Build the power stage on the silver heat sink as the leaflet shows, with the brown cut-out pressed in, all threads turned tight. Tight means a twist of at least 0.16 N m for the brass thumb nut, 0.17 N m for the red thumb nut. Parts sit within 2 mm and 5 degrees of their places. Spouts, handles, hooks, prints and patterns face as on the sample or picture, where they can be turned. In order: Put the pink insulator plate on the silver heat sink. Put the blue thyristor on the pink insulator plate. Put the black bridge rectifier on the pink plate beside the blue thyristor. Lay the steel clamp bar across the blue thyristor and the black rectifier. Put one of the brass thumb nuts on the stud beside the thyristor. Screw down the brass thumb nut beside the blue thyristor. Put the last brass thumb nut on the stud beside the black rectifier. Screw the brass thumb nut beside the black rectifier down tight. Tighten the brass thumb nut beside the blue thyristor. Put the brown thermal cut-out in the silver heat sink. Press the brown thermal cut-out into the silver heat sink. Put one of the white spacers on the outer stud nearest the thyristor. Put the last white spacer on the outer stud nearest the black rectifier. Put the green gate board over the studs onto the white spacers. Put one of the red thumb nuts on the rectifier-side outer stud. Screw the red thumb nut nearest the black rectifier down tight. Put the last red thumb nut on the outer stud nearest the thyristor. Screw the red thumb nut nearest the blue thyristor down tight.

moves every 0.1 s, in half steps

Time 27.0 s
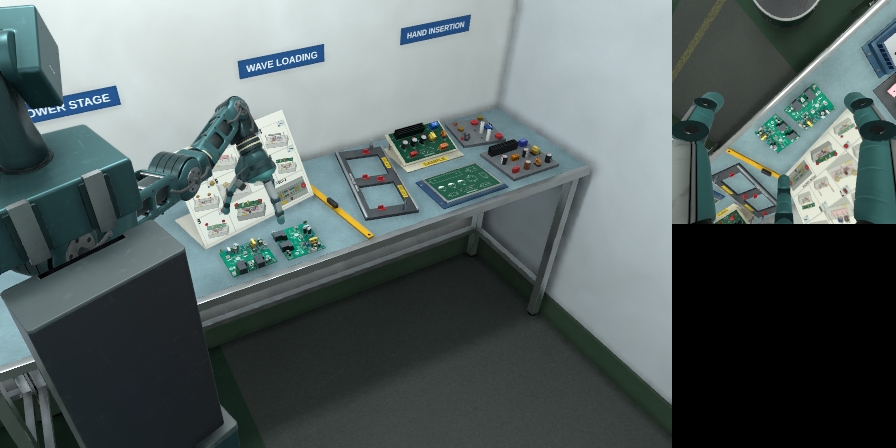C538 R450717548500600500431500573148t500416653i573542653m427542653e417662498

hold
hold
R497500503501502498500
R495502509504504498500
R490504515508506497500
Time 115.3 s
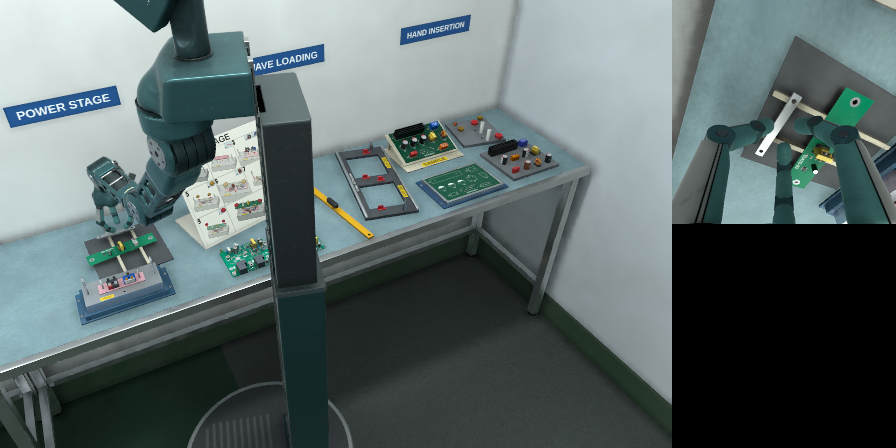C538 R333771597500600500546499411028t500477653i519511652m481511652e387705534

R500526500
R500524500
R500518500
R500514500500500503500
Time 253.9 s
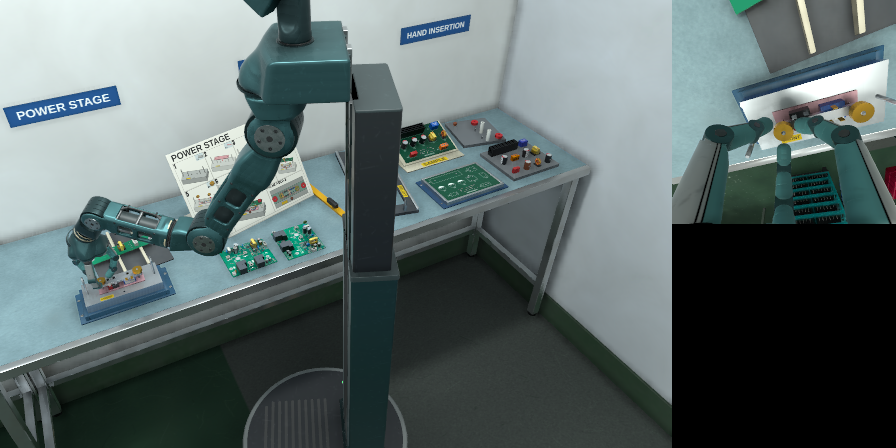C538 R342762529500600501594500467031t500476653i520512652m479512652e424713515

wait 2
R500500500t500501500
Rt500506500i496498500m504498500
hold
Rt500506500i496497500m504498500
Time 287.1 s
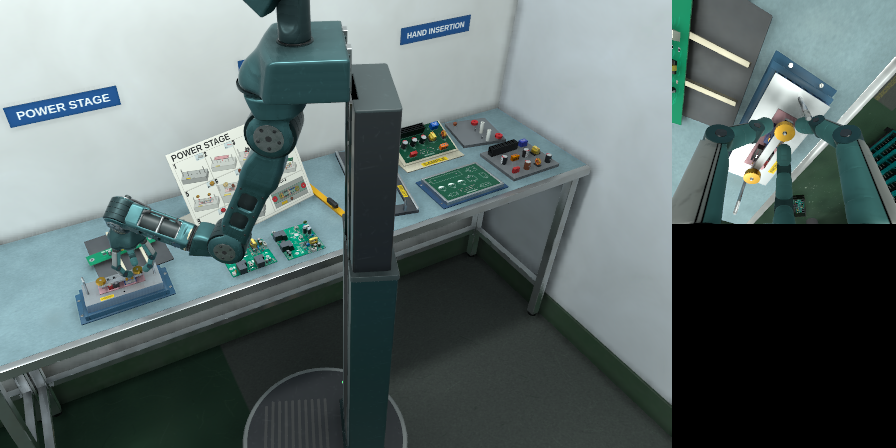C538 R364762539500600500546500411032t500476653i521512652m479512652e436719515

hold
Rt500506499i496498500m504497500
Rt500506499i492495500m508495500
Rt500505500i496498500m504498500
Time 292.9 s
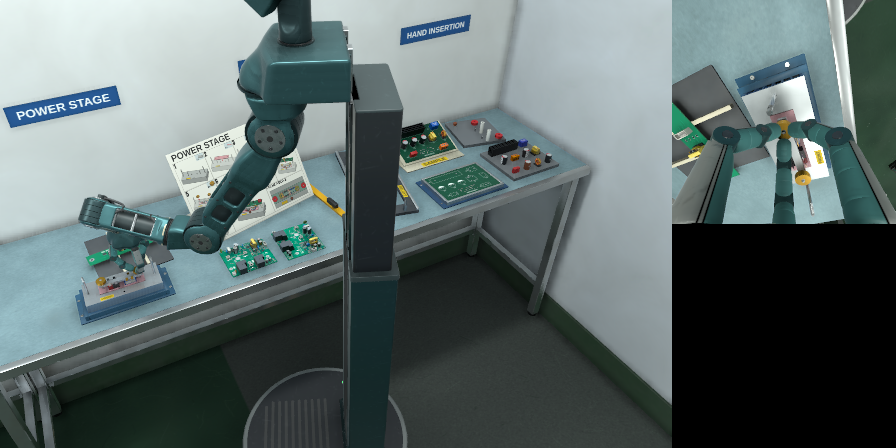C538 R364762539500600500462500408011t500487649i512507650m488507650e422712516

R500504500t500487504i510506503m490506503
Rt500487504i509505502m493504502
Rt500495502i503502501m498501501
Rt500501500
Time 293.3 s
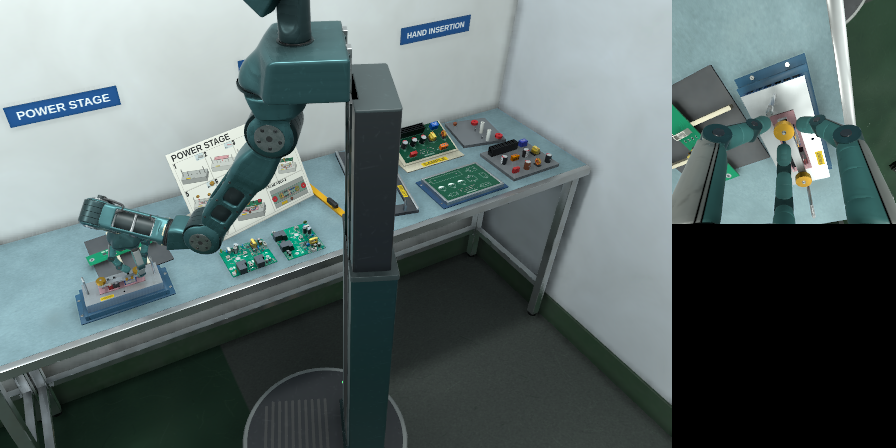C538 R364762539500600500462500408035t500473653i522513653m479512653e422712516

R500500500500474500500i499499500
R500500500500428500500
R501500498500394500500
R503502500500384500500
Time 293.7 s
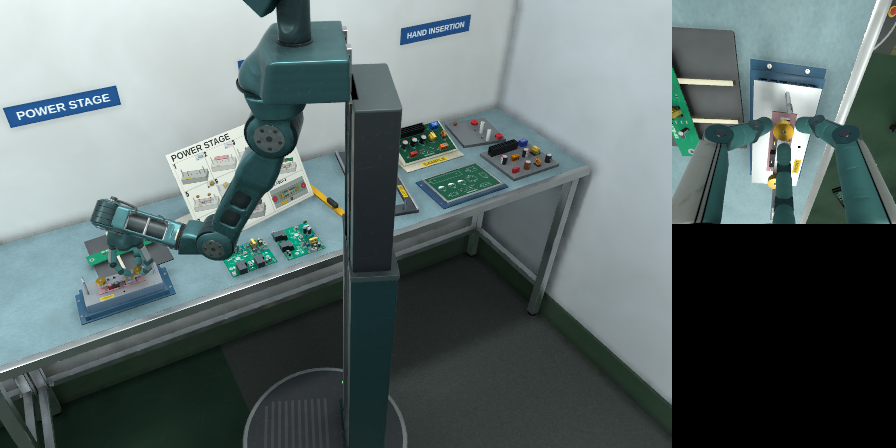C538 R364762539500600499506499400032t500476653i521512653m479512653e429716515

R502502501502410501500
R500502503502456501500
hold
hold
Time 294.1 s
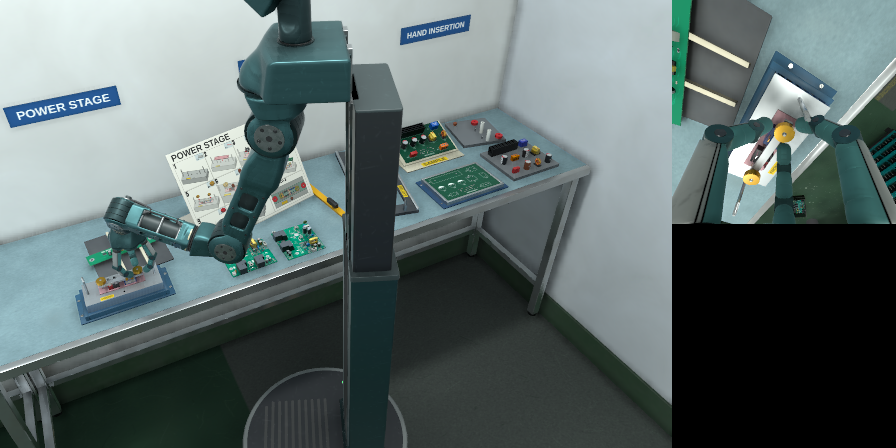C538 R364762540500600500546500411032t500476653i521512653m479512653e436719515

hold
hold
Rt500506500i495497500m505497500
hold
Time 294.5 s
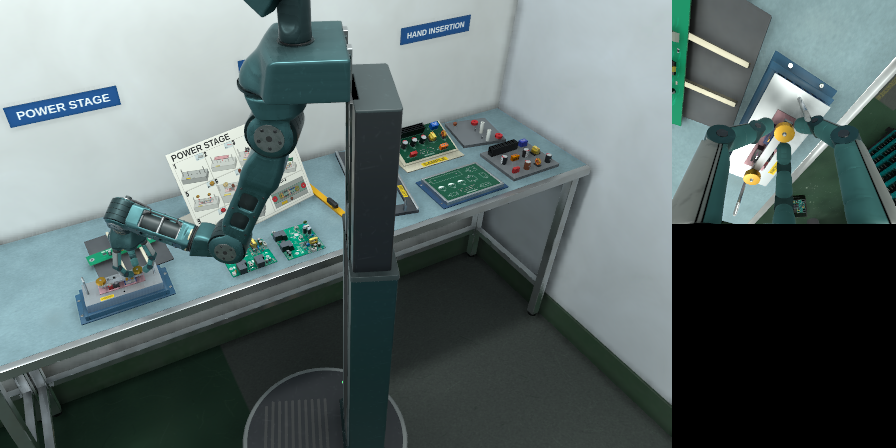C538 R364763540500600500546500411026t500479653i519511653m482511653e436719515

Rt500506500i495497500m505497500
hold
Rt500508496i489494494m511494494
Rt500516491i480488487m520488487
R500500500500516500500t500518490i477487485m523487485
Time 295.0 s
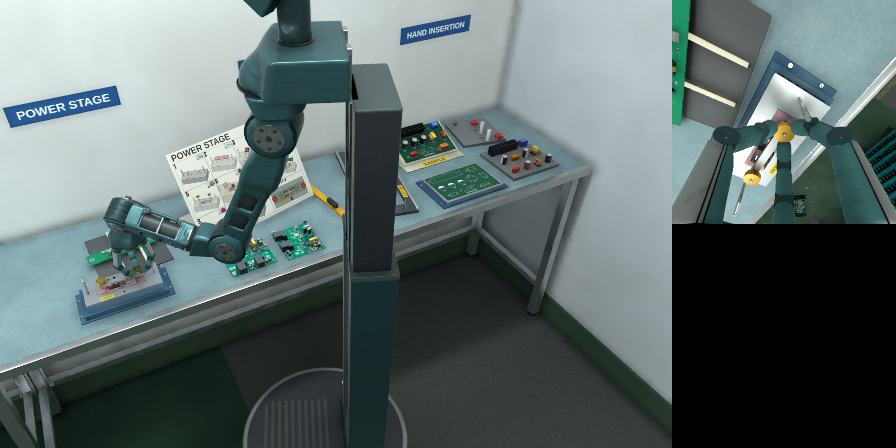C538 R364763539500600500546500411018t500483652i516509652m485509652e436719515

R501500498500548500500
R501498498500570500500t500514493i480489488m519489488
R501498498500578500500t500517491i477487485m522487486
R501498498500578500500t500519489i475485482m524486483
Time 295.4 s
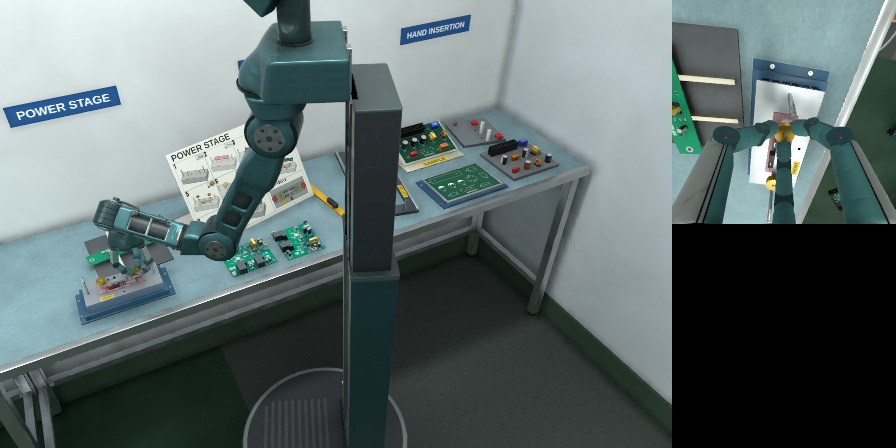C538 R364763540500600500510500401018t500483652i516509652m486508652e429716515

R500498497500580500500t500521488i473484480m526485481
R500498497500562500500
R501498498500530500500t500522488i472484480m527485481
Rt500522487
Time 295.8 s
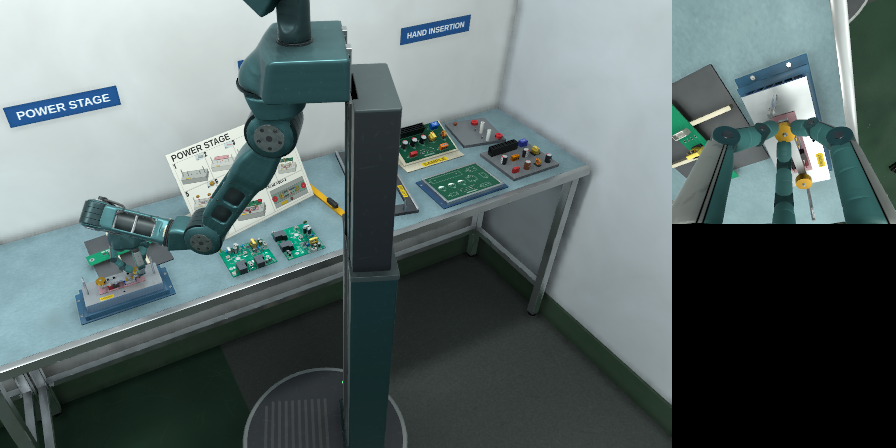C538 R364763540500600500463500407017t500484652i515509652m486508651e423712515

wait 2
Rt500511495i485491492m515492492
Rt500500501i499500500m501500500
Rt500499500i501500500m499500500
Rt500499499m499501499
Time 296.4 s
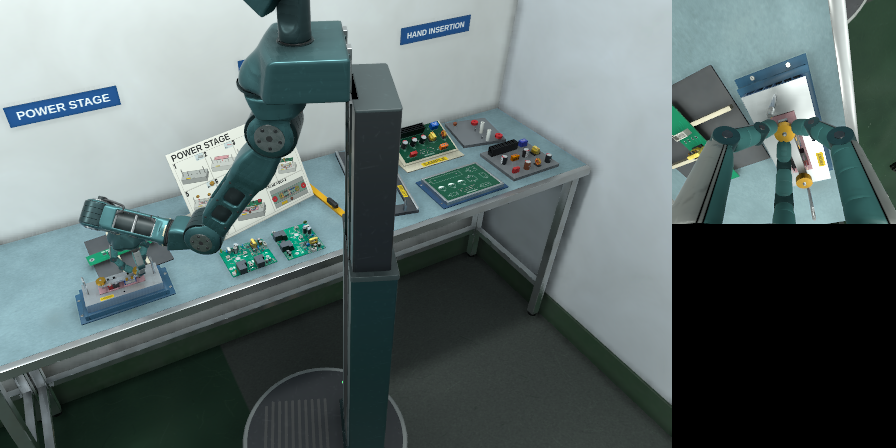C538 R364763540500600500462500408021t500481653i517510653m484509652e423712515

Rt500499499i501501499m499501499
R500500500t500498499i502501499m499501499
Rt500498500i503502500m498501500
Rt500498500i502501500
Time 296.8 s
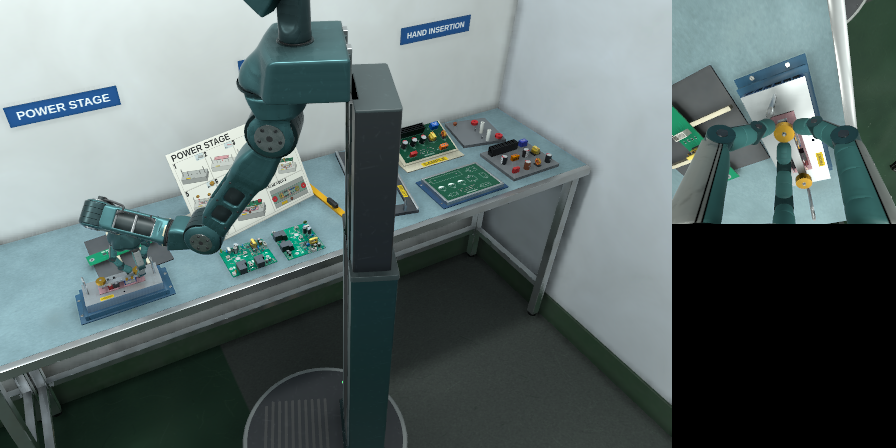C538 R364763539500600500462500408026t500479652i519511652m482510652e423712515

R500498500498474499500m498501500
R498498499498428499500t500498500i501501500m498501500
R501498498500394500500m498501501
R503500500500384503500
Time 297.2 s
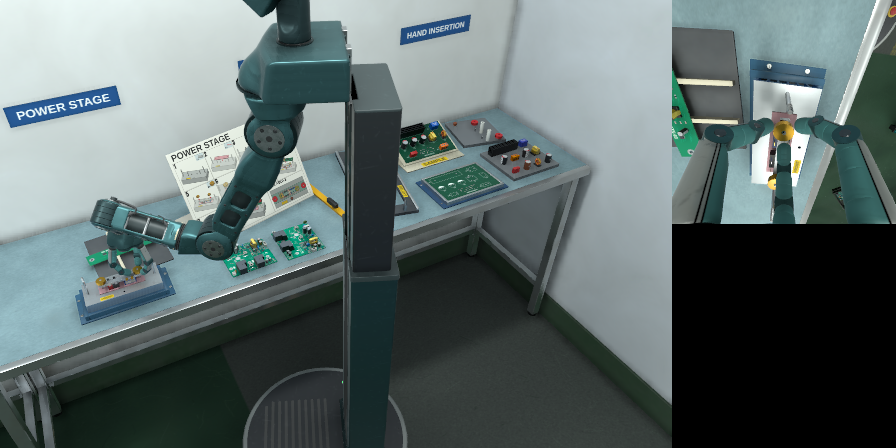C538 R364762539501600499517499402030t500477652i520512652m480512652e429716515

R502500501500410503500i500500501
R500500503502456501500t500500501
hold
hold
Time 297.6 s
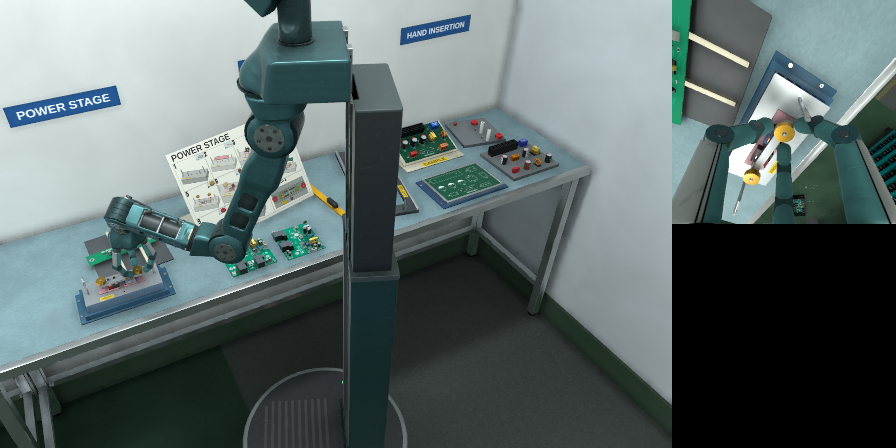C538 R364762540500600500546500411031t500477653i520512653m479512653e436719515

hold
Rt500506500i495497500m505497500
hold
Rt500506500i495497500m505497500
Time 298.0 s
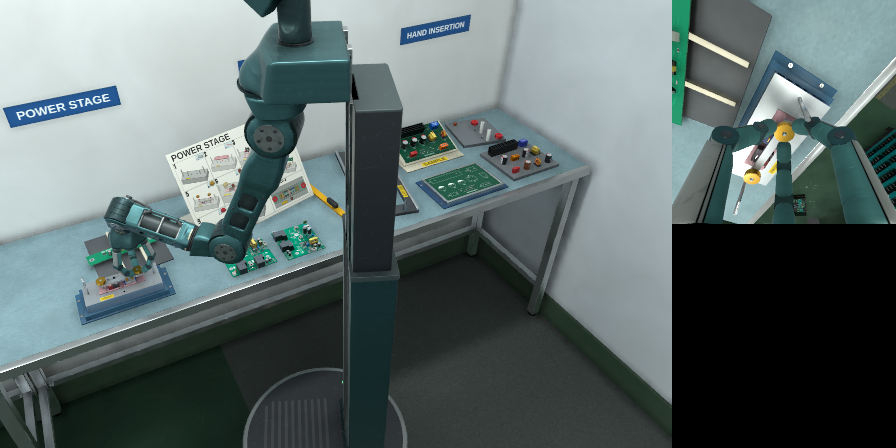C538 R364762540500600500546500411022t500481653i517510653m483510653e436719515

Rt500501499i498499499
Rt500510495i487493493m512493493
Rt500518490i477487485m522487485
R500500500500516500500t500521488i473485482m525485482
R501500498500548500500t500521489i473484481m525485483
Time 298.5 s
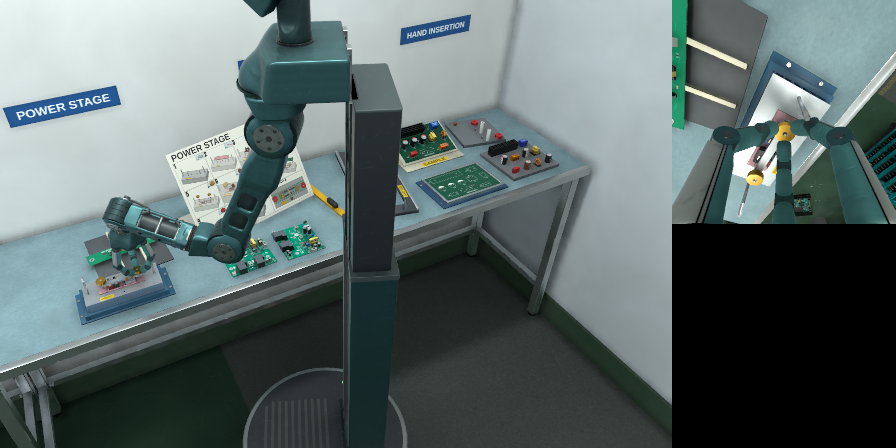C538 R364763540500600500537500407017t500484651i516509652m486508651e435719515

R501500498500570500500t500522487i470483478m527485481
R501502498498578499500t500523487i469482477m527484480
R501502498498580499500
R501508498500580497500t500515491i475485482m522487484
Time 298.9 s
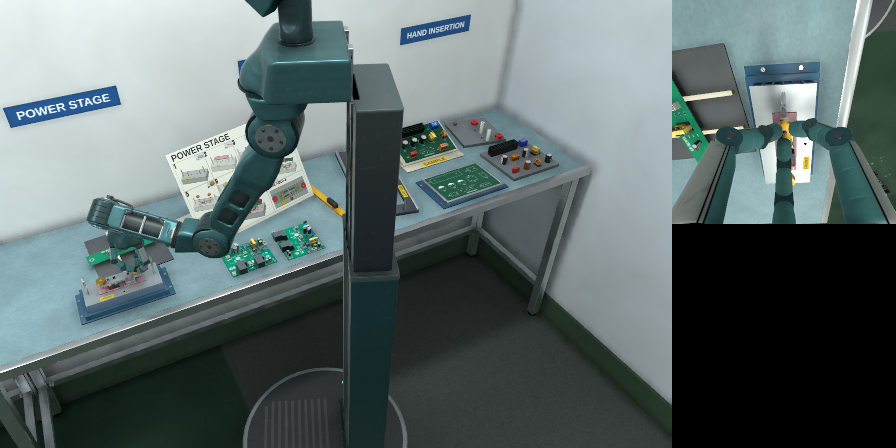C538 R364762540499600500481500402010t500489649i513508651m488507650e427715515

R500508497500562497500t500516491i474485482m523487483
R500508497498530499500t500517490i473485481m524486482
R501508498500510500500
hold
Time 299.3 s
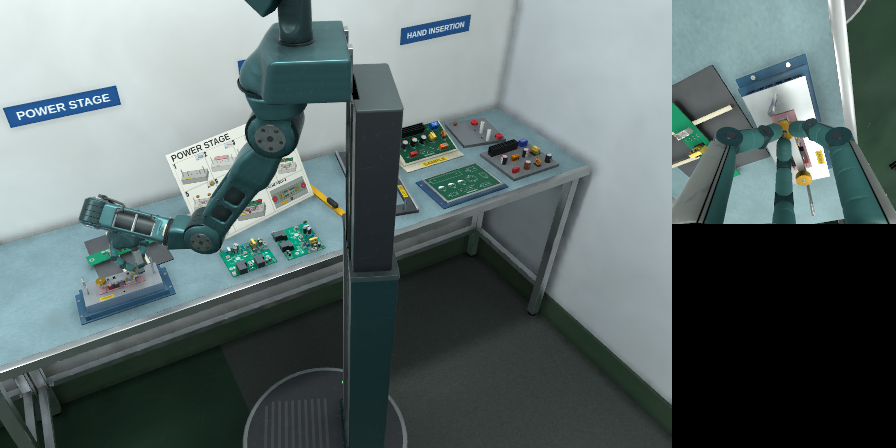C538 R364762540499600500462500408010t500489649i513508651m488507650e422712515

Rt500516491i474485482m523487483
R498508499498500499500t500513492i477487484m521488485
Rt500503498i488493493m510494494
Rt500492502i502501500m496502501
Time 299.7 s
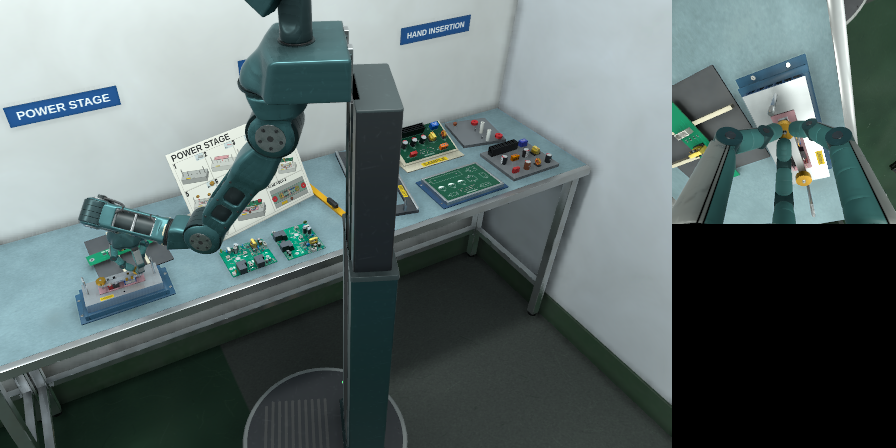C538 R364762540500600500462500408011t500489649i513508651m488507650e422712516

Rt500487503i507504501m491505502
Rt500486504i509505502m490506503
Rt500486504i509505502m491505502
Rt500494502i504502502m497502501
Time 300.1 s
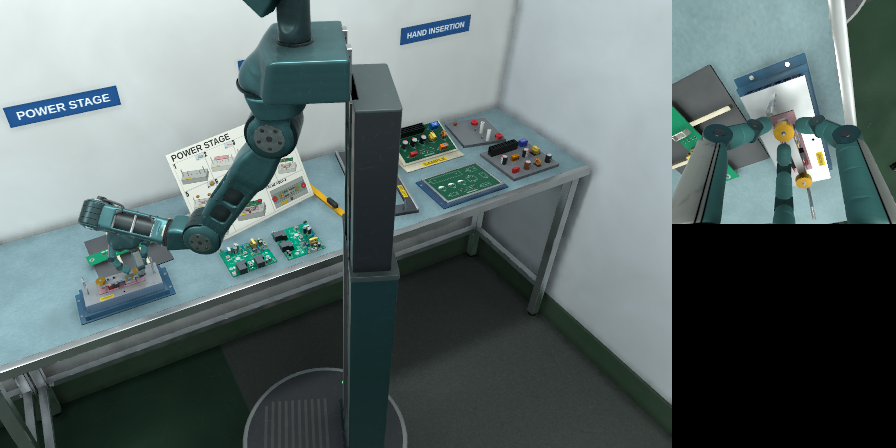C538 R364763539500600500461500408034t500474653i522513652m479512652e422712515

Rt500501500i500500501
R503498500500474500500i499499500m501500500
R501498498500428500500
R501498498500394500500
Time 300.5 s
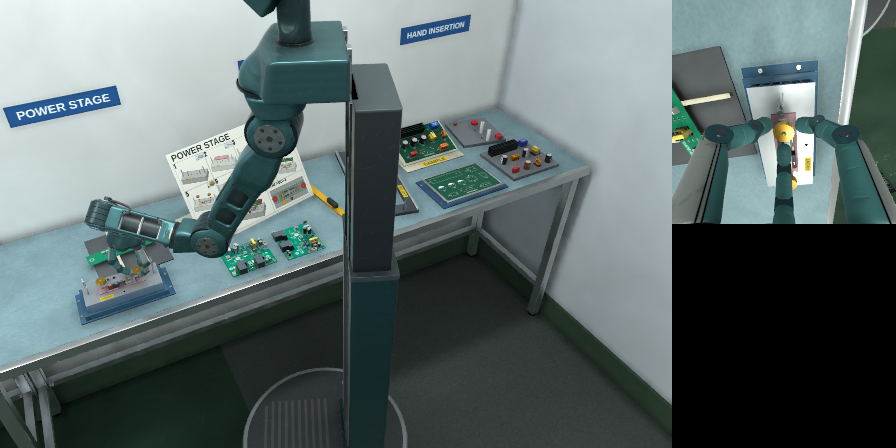C538 R364762539500600500485500401032t500475653i521512653m479512652e426714515

R500500500500384500500
R502500501502410501500
R502500501502456501500
hold
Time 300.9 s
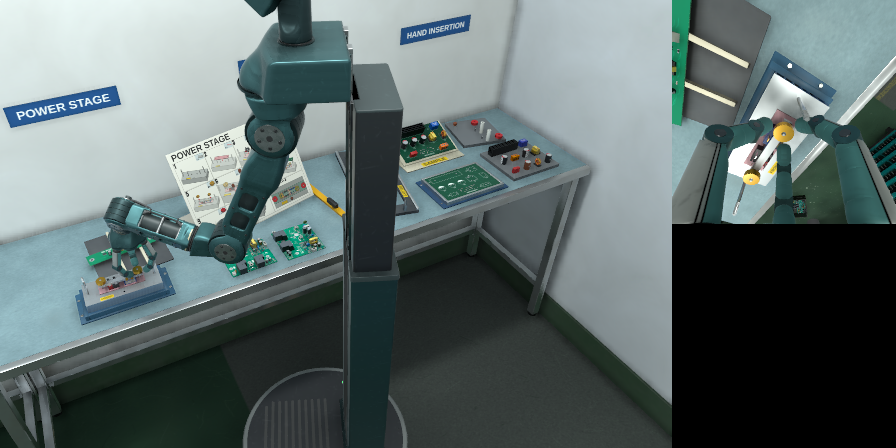C538 R364762539500600500546500411032t500476653i521512653m479512652e436719515

hold
hold
hold
hold
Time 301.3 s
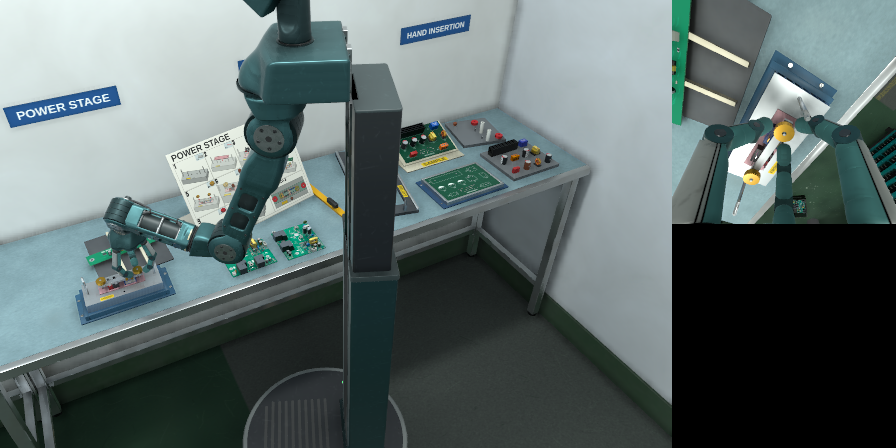C538 R364762539500600500546500411032t500476653i521512653m479512652e436719515

hold
R500502500
hold
hold
hold
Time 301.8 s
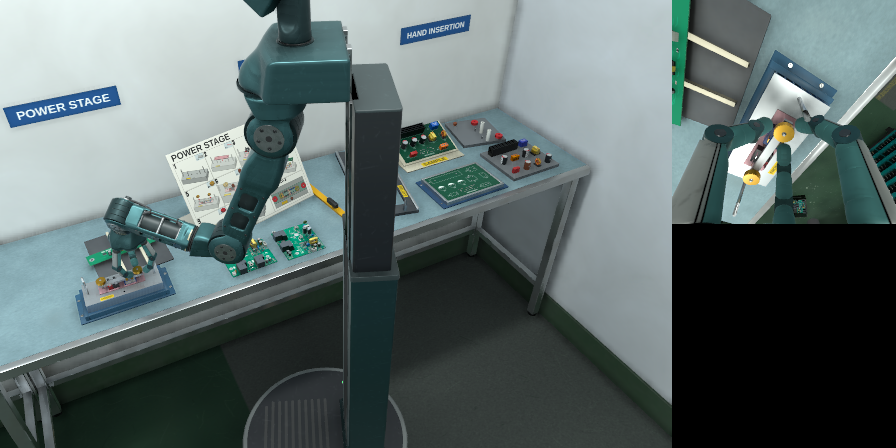C538 R364763539500600500546500411032t500476653i521512653m479512652e436719515

Rt500506500i495497500m504498500
hold
Rt500506500i495497500m504498500
Rt500501500i495497500m504498500
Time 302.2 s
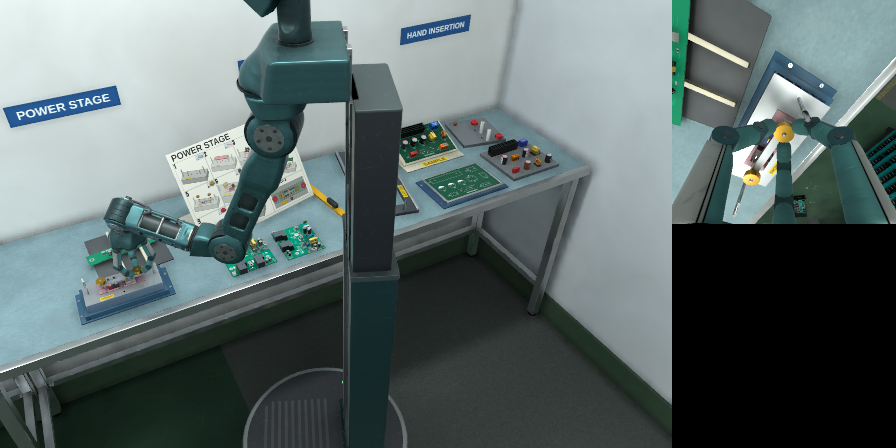C538 R364763539500600500546500411022t500481653i517510653m483510653e436719515

Ri499500499m504498500
R501500498t500507497i493496496m506497497
Rt500517492i482489489m517490490
Rt500519491i479488488m519489488
R500498500499516502500i479488487m520489487
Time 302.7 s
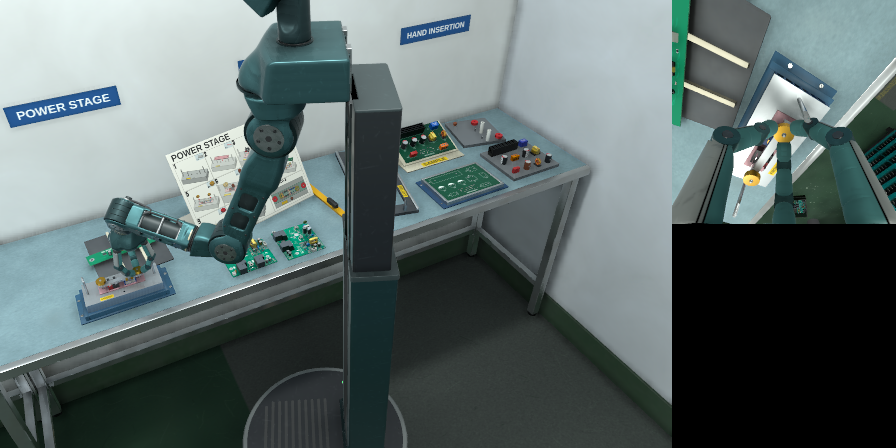C538 R364763539500600500544500410018t500483652i515508652m485509652e436719515

R501498498499548502500t500516492i481489489m518489489
R501500498500570500500i482489489
R498500499500578497500t500517491i480488487m520488487
R500498500500580497500t500519490i478487486m522487485
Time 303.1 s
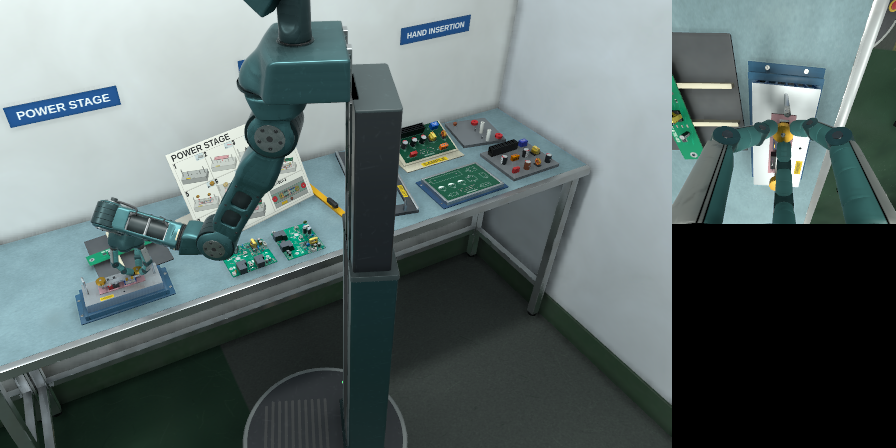C538 R364763539500600500496500400018t500482652i514508652m485508652e429716514

R499498502500578500500t500522489i476486484m524486484
R500498503500562500500t500523487i476486483m524486483
R502498501500532500500i475485483m524486483
Ri476485484
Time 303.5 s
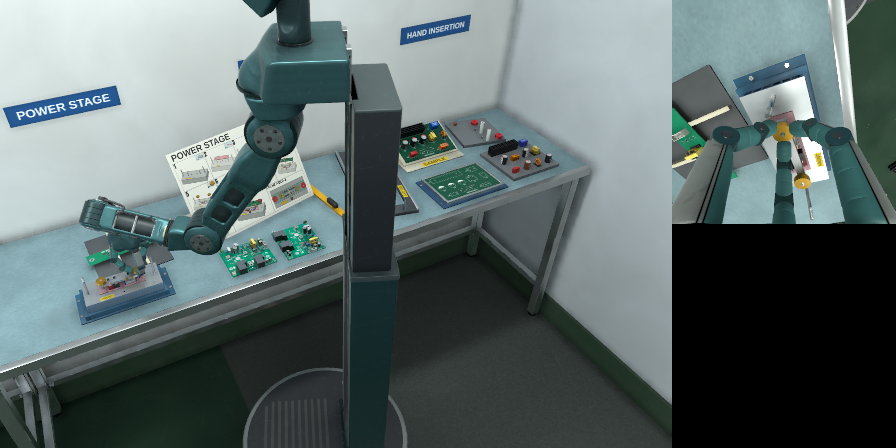C538 R364763539500600500462500407017t500482653i514508651m486508651e423712515

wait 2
Rt500512495i487492493m513492493
Rt500499500i499500500m501500500
Ri501500500m499500500
Rt500499500i501501500m499501500
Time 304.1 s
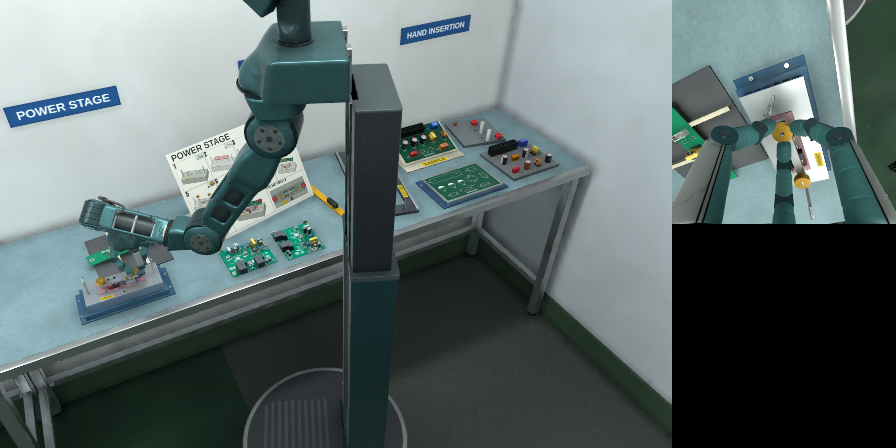C538 R364763539500600500462500407021t500480653i515509652m484509652e423712515

R500500503t500499499i502501499m499501499
Rt500498499i502501499m499501499
Rt500497499i503502499m498501499
Ri502501500m498501499
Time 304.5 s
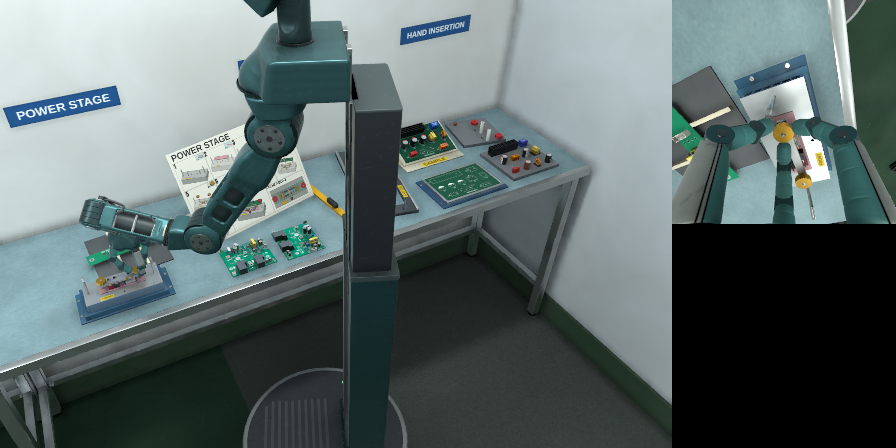C538 R364763540500600500462500408027t500477652i518510651m482510651e423712516

Rt500499500m499501500
Ri502501501
R498500499500474500500m499501501
R498498499500428500500
R501498498500396500500
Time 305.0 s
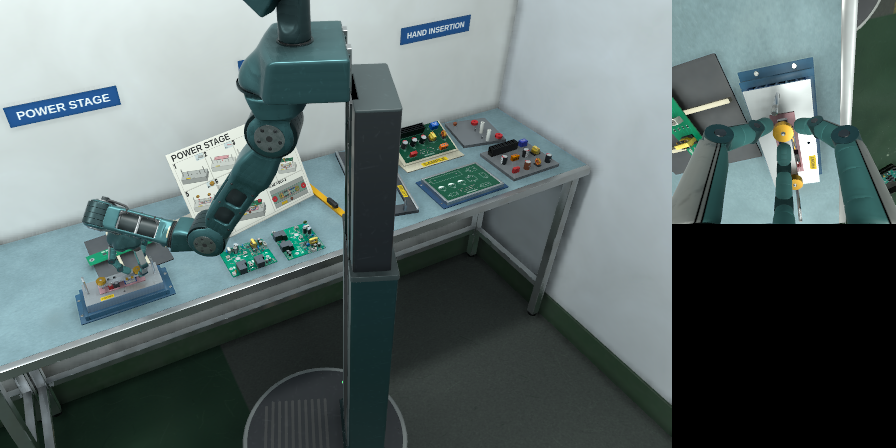C538 R364763539500600499485500401030t500477652i520511652m480511652e426714515

R503500500500384500500
R502500501502408501500
R500500503502456501500
hold
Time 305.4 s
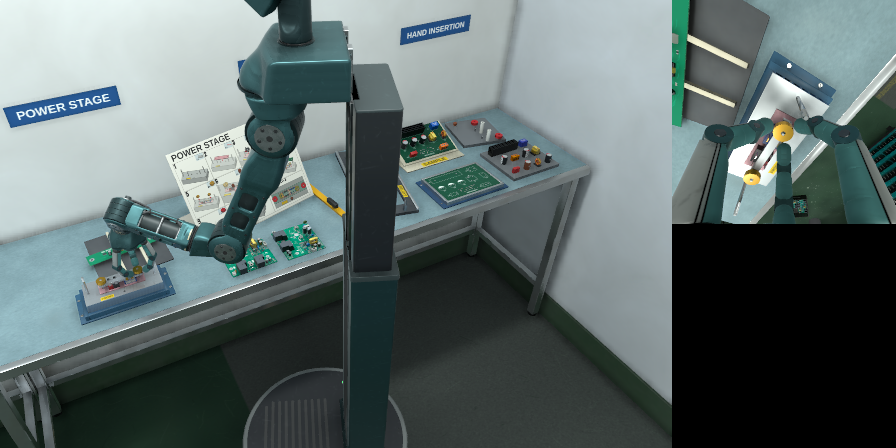C538 R364762539500600500546500411030t500477652i520511652m480511652e436719515

hold
hold
Rt500504500i497498500m503498500
hold
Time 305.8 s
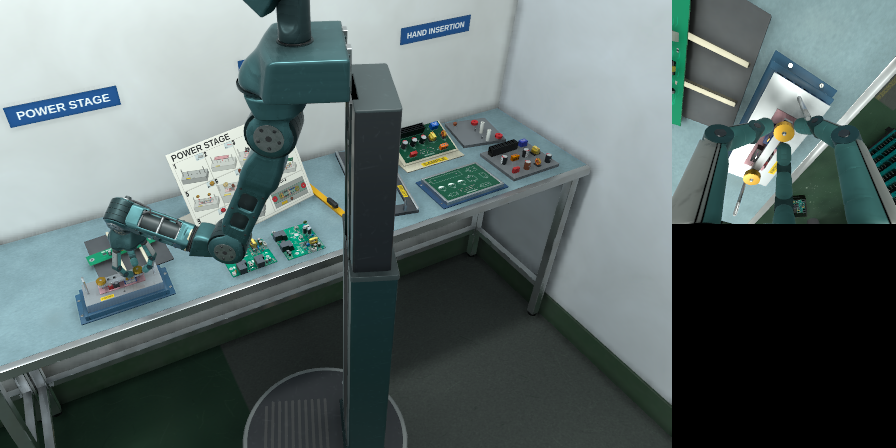C538 R364763539500600500546500411028t500478652i519511652m481511652e436719515

Rt500504500i496498500
Rt500504500i496498500m503498500
Rt500499500i496498500
Rt500499500i501500500m503498501
Rt500510496i488493494m510494495
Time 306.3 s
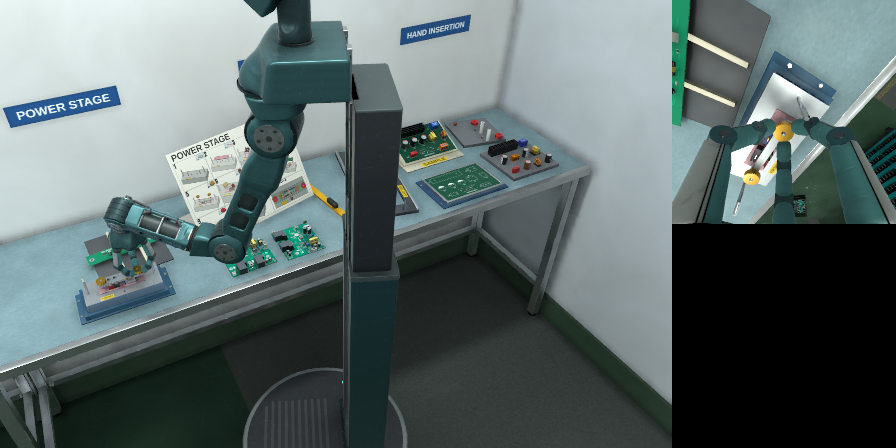C538 R364762539500600500545500411022t500480652i516510653m484509653e436719515

Rt500520491i477486485m522487486
Rt500521489i475486483m523487483
R500500500t500518491i478487486m520488487
R500502500500516500500t500520489i476486484m522487485
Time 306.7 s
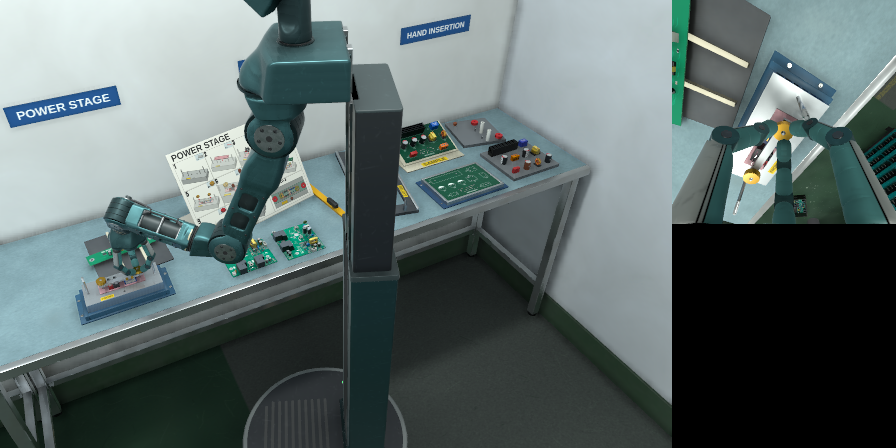C538 R364762539500600500545500411017t500482652i514508651m486508651e436719515

R500502500500548500500t500523487i473485481m525486482
R500502500500570500500t500521489i476486484m522487485
R500504500498578499500t500519489i479488486m520488486
R500508500498580499500t500515491i479488485m520489486
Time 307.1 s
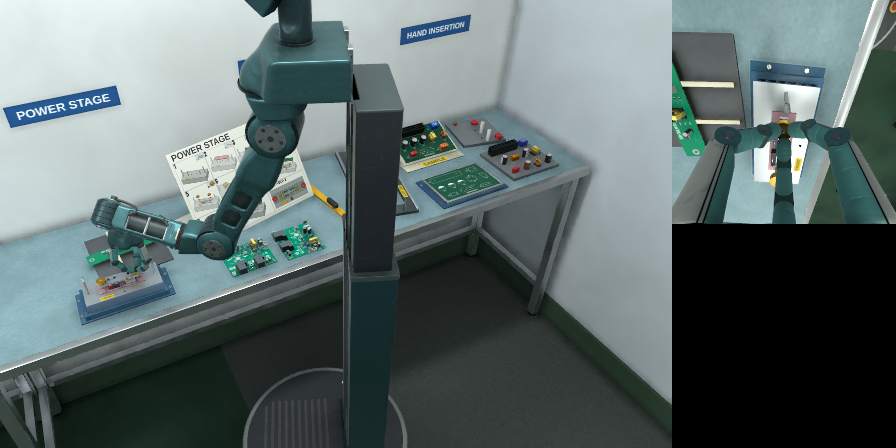C538 R364761539499600500497500400011t500487650i512507650m488507650e429716515

R500510500498580499500i478487484m521488485
R500510500501564498500t500516491i477487484
R500510500501534498500t500517491i476486483m522487484
Rt500517490i475486482m523487483
